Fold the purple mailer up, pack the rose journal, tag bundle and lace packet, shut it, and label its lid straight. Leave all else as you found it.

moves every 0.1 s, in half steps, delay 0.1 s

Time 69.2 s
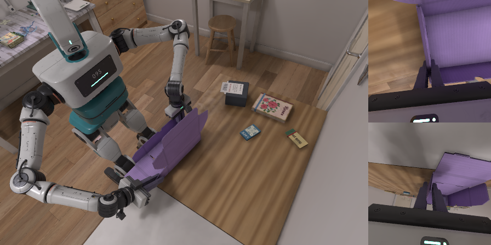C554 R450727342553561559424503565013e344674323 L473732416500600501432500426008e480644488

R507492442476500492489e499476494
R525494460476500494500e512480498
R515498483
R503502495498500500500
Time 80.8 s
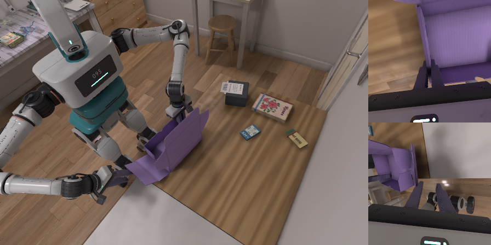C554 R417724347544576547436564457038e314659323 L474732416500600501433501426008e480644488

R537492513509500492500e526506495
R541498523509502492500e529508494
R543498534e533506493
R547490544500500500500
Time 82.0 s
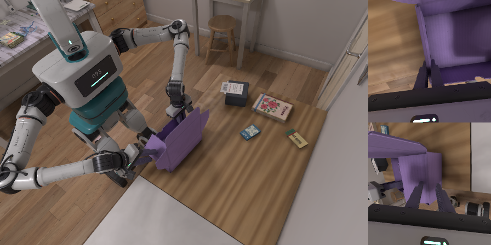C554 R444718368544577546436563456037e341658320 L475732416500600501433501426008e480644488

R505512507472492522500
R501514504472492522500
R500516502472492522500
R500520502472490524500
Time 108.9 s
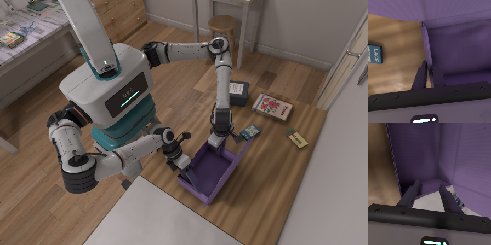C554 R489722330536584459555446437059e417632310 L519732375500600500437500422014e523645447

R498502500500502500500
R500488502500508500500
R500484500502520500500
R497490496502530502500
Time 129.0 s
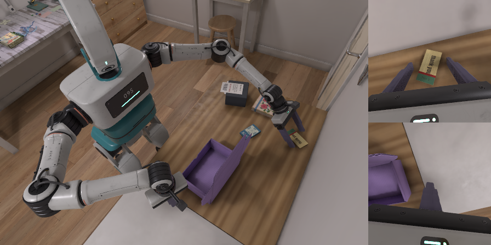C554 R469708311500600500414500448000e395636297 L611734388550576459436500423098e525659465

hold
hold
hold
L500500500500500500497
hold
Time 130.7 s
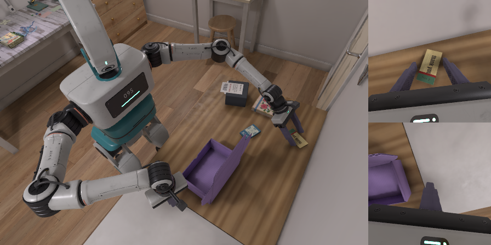C554 R469708311500600500414500448000e395636297 L611734388550576459437500422077e525659465

L500500500500500500497
hold
L500500502500500500497
hold
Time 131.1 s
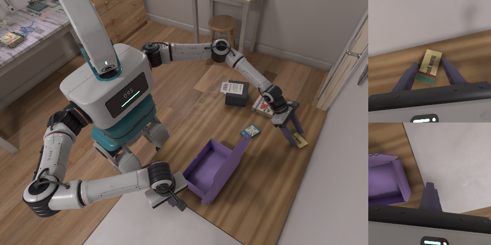C554 R469708311500600500414500448000e395636297 L611734388550576459437500422071e525659465

L500500500500500500497
hold
L500500500500500500497
hold
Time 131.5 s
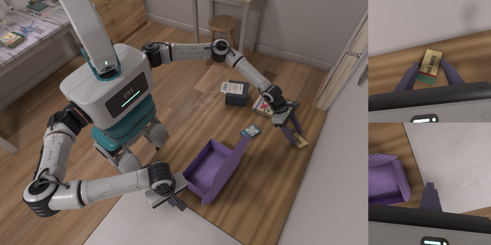C554 R469708311500600500414500448000e395636297 L611734388550576459437500422065e525659465

L500500500500500500497
hold
L500502500500500500497
hold
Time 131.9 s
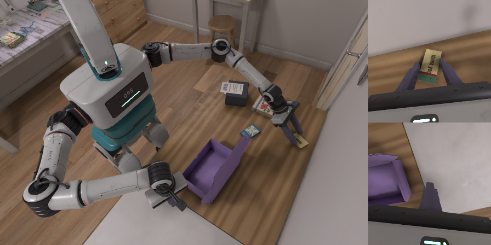C554 R469708311500600500414500448000e395636297 L611733388550576459437500422059e525658465

L500502500500500500497
hold
L500500500500500500497
hold
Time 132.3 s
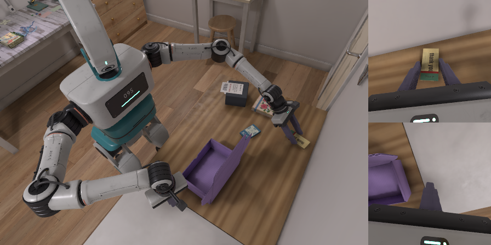C554 R469708311500600500414500448000e395636297 L611734388550576459437500422051e525659465

L500500500500500500497
hold
hold
hold
L500478500
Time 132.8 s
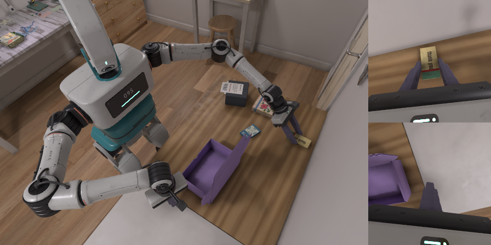C554 R469708311500600500414500448000e395636297 L611734388550576459437500422049e525659465

L500458500
L500448498
L500454498
L500472500
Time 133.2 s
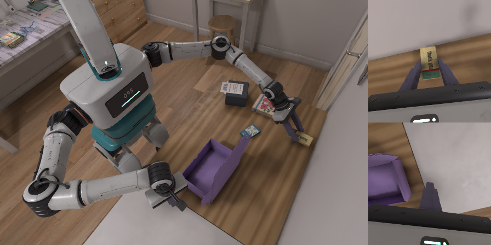C554 R469708311500600500414500448000e395636297 L611726388550576459437500422049e525655467

hold
hold
hold
L498456500
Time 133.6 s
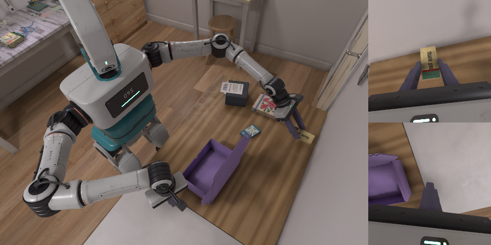C554 R469708311500600500414500448000e395636297 L611723388550576459437500422049e525654467

L491416504
L460424514e493452546
L427458524e485456570
L410482532
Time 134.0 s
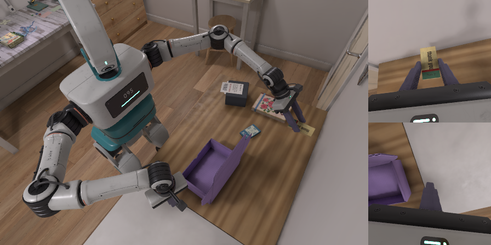C554 R469708311500600500414500448000e395636297 L605709390550576459437500422049e524647473

L403496535
L401500534
L401500534
L401500534
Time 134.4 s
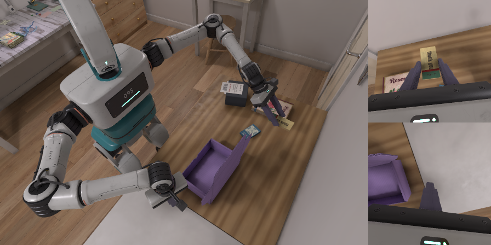C554 R469708311500600500414500448000e395636297 L581707399551576459437500422049e518644495

L402502531
L401502527
L401500517
L411500493e495494507
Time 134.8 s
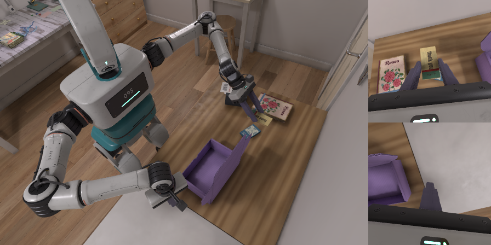C554 R469708311500600500414500448000e395636297 L562707405551576459437500422049e513646504

L420502467
L430502442
L435504427
L437502419
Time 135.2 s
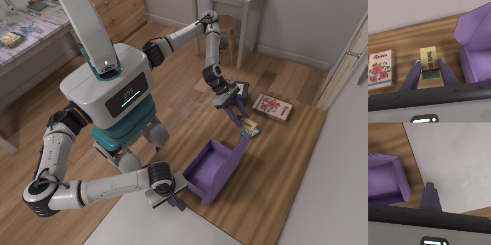C554 R469708311500600500414500448000e395636297 L543707394551576459437500422049e518642495

L437502419e530468392
L439502418
L439502418
L437502419
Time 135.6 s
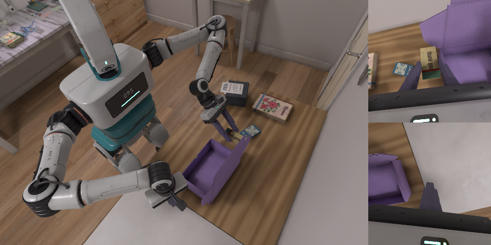C554 R469708311500600500414500448000e395636297 L531708378551576460437500422049e522637476

L437500417
L437500417
L437502419e479492392
L439502418
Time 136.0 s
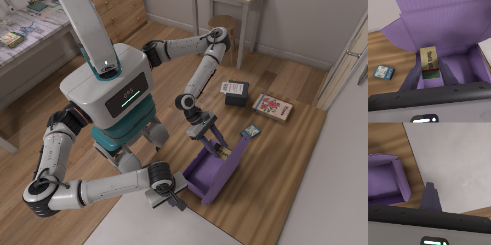C554 R469708311500600500414500448000e395636297 L517708359550576460437500422049e522636451

L441500420
L445506429
L456514443
L473526467
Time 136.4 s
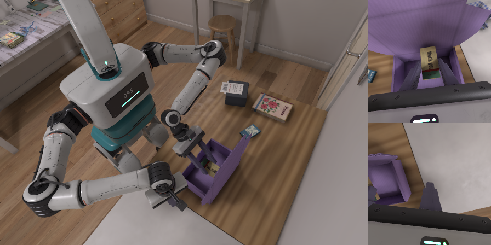C554 R469708311500600500414500448000e395636297 L504709343550576460437500422049e515636429

L489540486
L499556496
L502568500
L500568500
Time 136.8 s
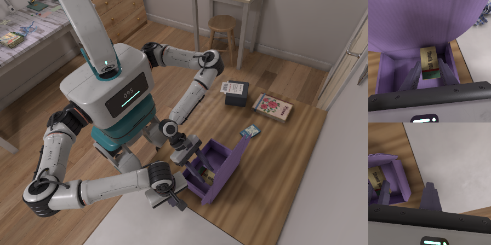C554 R469708311500600500414500448000e395636297 L502722340550576459437500422049e512643422

L498560500
L500546502
L500532502
L500516500
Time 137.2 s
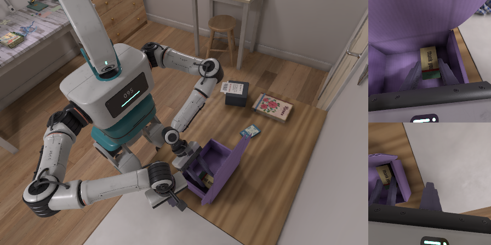C554 R469708311500600500414500448000e395636297 L502732340550576459437500422049e512649420

hold
L500500500
hold
L500500500500500502527
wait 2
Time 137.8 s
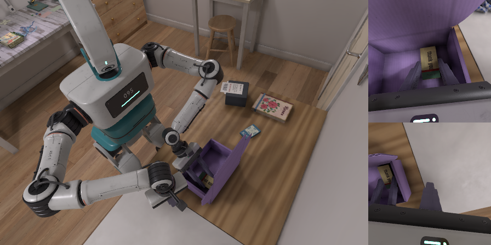C554 R469708311500600500414500448000e395636297 L502733340550576459437500422049e512650420

hold
hold
hold
L500492500
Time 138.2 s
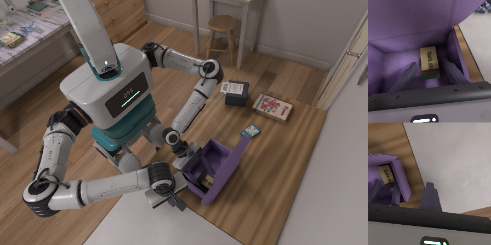C554 R469708311500600500414500448000e395636297 L502733340550577459437500422076e512650420

L500454500
L500414500
L500396502
L500402500
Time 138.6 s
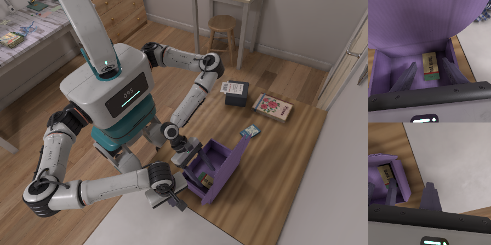C554 R469708311500600500414500448000e395636297 L502720340550577459437499422076e513644422

L498440500
hold
L502500500
hold
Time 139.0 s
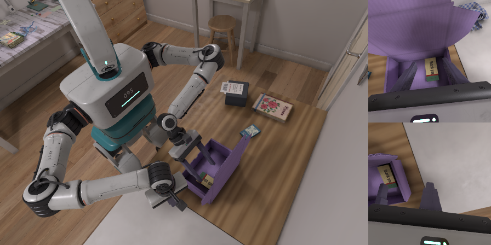C554 R469708311500600500414500448000e395636297 L502709340550577459437500422076e513636425

L503500504500498500500
L521500526501486504500
L541500551502474510503
L549500564501468514500
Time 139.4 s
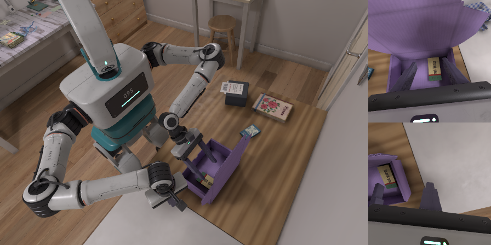C554 R469708311500600500414500448000e395636297 L505709344551578463443499418076e513636426

L549500564501468514504
L549500564500468512500
L549498564500468512500
L549498564501470514500
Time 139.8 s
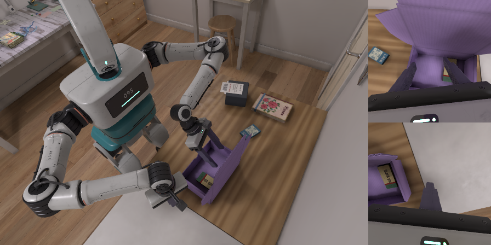C554 R469708311500600500414500448000e395636297 L516709358550583476465494407080e519637437

L547500562501470514503
L547500562503468514500
L547500562503468514500e506496544
L547498562500468512500
